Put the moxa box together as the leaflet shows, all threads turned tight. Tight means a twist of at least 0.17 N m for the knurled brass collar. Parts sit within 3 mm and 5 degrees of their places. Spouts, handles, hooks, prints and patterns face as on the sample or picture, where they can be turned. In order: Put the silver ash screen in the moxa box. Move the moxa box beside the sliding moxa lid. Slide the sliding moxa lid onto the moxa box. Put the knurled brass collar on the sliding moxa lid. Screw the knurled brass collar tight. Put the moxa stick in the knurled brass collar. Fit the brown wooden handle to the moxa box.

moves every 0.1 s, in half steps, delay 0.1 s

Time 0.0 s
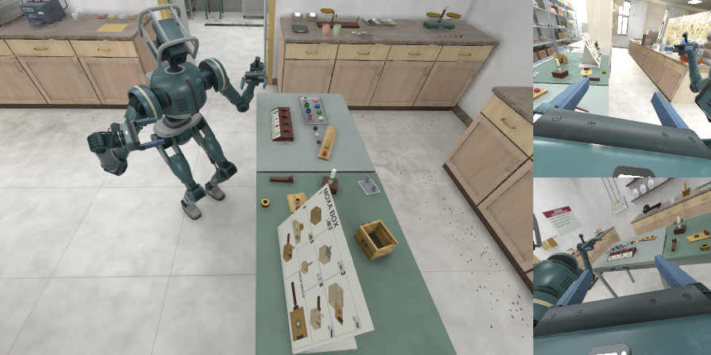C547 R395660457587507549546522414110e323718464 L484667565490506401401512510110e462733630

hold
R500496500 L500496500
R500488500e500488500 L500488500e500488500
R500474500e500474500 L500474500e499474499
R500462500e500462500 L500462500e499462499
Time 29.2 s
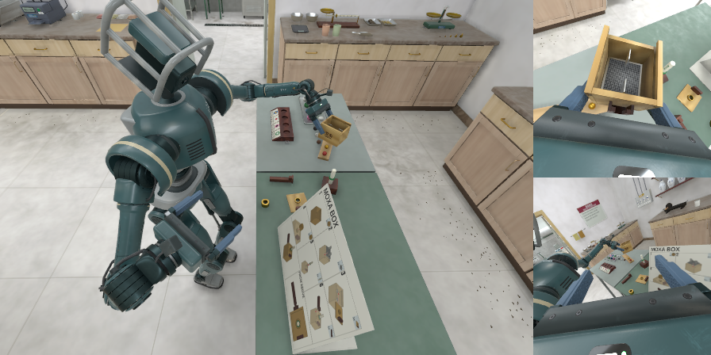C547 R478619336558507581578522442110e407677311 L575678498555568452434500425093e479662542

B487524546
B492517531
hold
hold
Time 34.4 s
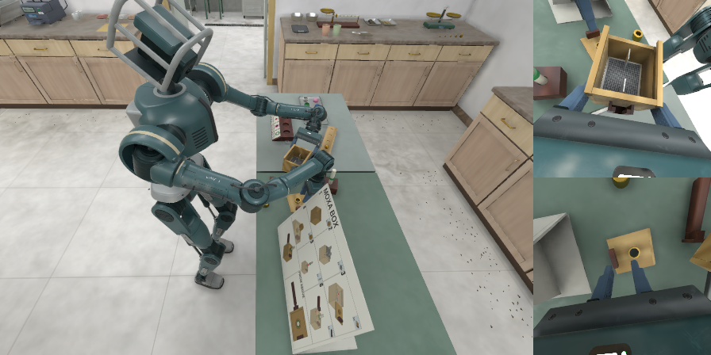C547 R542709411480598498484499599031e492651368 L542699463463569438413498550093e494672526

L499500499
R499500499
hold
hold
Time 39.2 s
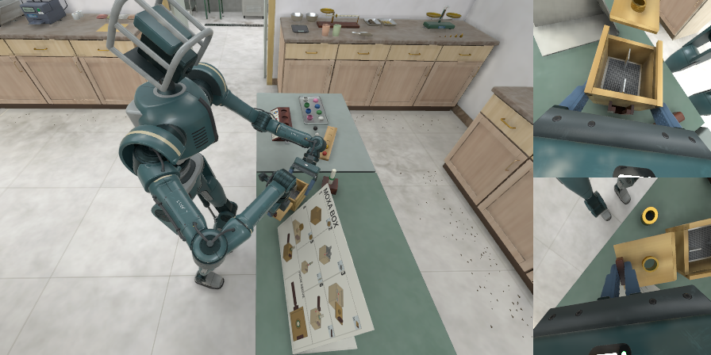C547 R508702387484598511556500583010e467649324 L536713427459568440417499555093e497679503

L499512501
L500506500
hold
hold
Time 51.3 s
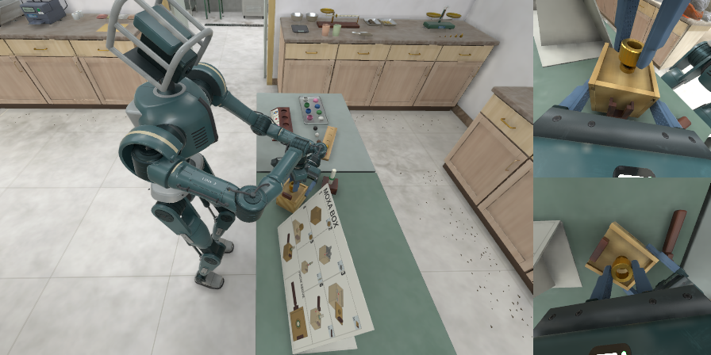C547 R531702420500600500472500596033e491645357 L536713427449541424417499555093e496680498

R500512500
R501512499
R501510501
R501508501500508500500
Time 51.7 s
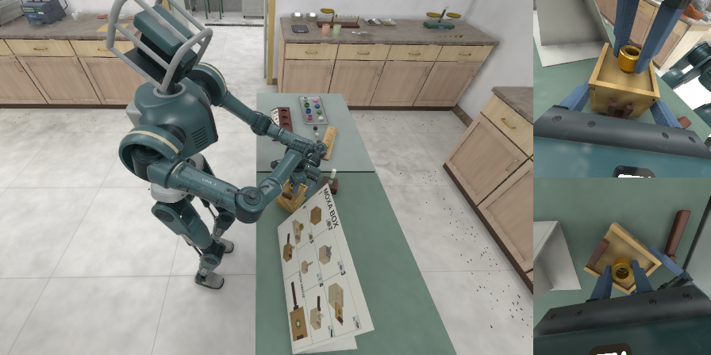C547 R531704420500600500472500596033e491646357 L536713427449541424417499555093e496680498

R500506500500544500500e499514504
R500506500500586500500
R500506500501608501500
R500506500501612501500
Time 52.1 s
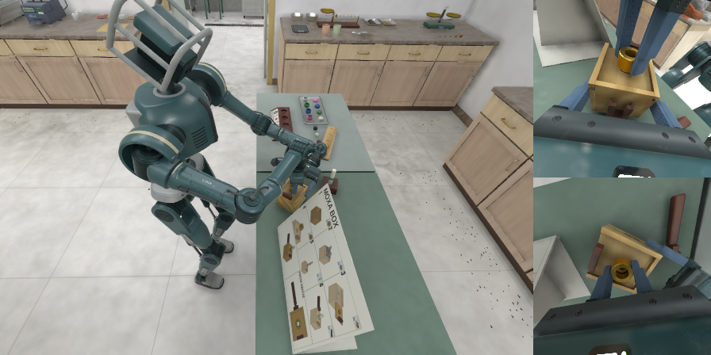C547 R531705420500600500502500600033e490648357 L536713427449540424417499555093e496680498

R501506501501614501500
R501506501501614501500
R503506500501614501500e493524504
R501506499501616501500
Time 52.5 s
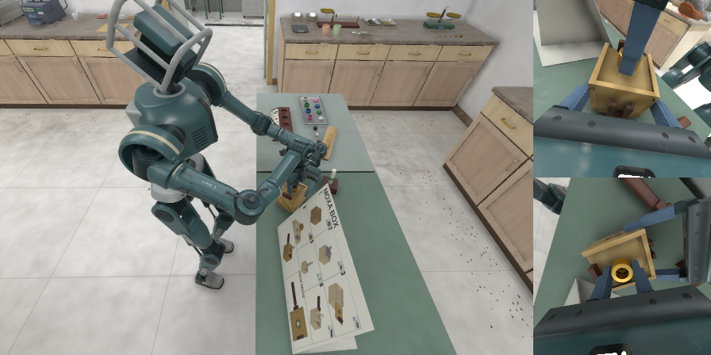C547 R531705420500600499573500569033e490651358 L536713427449540424417499555093e496680498

R501506499501616501500
R501506499501614501500
R501506499501614501500
R501506499501614501500
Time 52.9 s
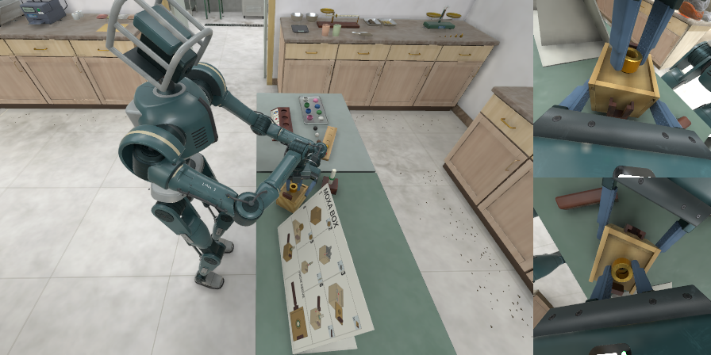C547 R531705420500600499600500494033e489655359 L536713427449541424417499555093e496680498

R503506497503616500500e492528506
R503506497503614500500
R501506499503614500500
R501506499501614501500
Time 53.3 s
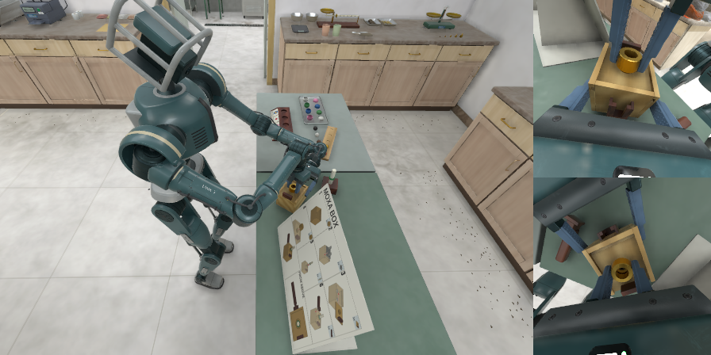C547 R531705420500600499564499424033e487659360 L536713427449541424417499555093e496680498

R500506497501614501500
R500506497503614500500
R500506497503614500500e493514502
R501506499501614501500e497502497
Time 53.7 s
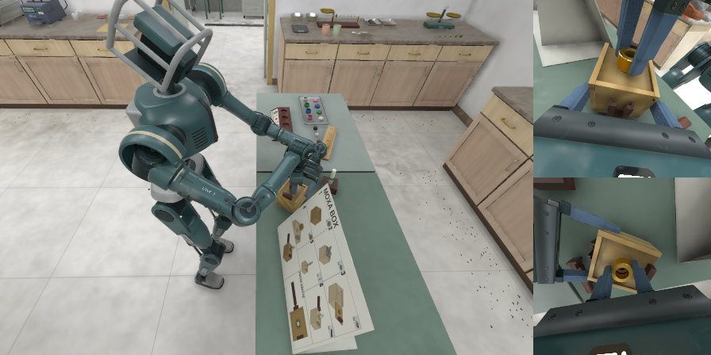C547 R531705420500600499490499401033e486663362 L536713427449541424417499555093e496680498

R501506499501616501500e499500496
R500506497501616501500
R500506497503614500500e496506496
R499506499503614500500
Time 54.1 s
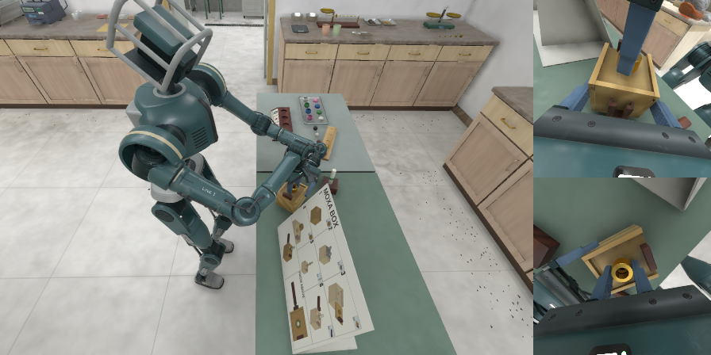C547 R531705420499600499421499439033e486664362 L536713427449541424417499555093e496680498

R500506500503614500500
R500506500501606501500
R500506500500570500500
R501506499501528499500
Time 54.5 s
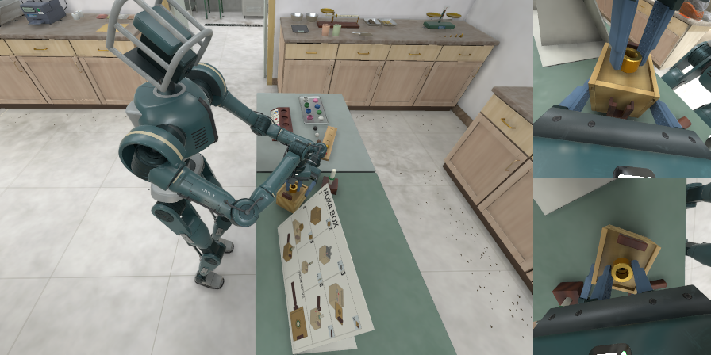C547 R531705420499600499401499513033e485666364 L536713427449541424417499555093e496680498

hold
R501506499501502499500
hold
R500500500500500500500
hold
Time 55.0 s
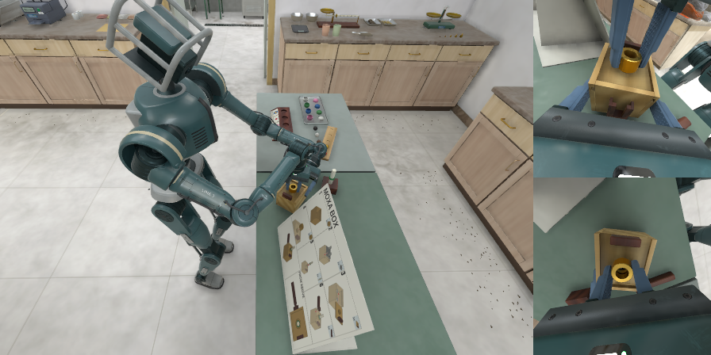C547 R531705420499600499403499525033e484667364 L536713427449541424417499555093e496680498

hold
hold
R501500499500500500512
hold
hold
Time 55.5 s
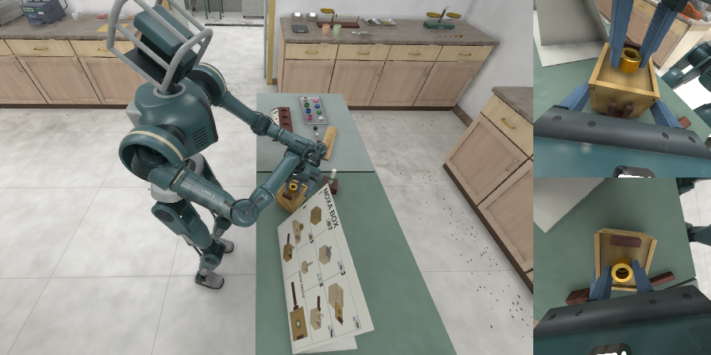C547 R531705420499600499403499525039e484667364 L536713427449540424417499555093e496680498

hold
R501500501500498500500
R501502501501464499500
R500506500501422499500
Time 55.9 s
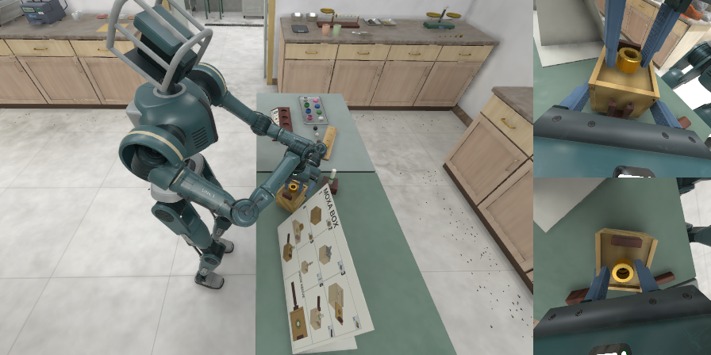C547 R531705420499600499403499523045e484667364 L536713427449540424417499555093e496680498

R501504499501396499500
R500502500500388500500
R500500500500388500500
R500502500500388500500
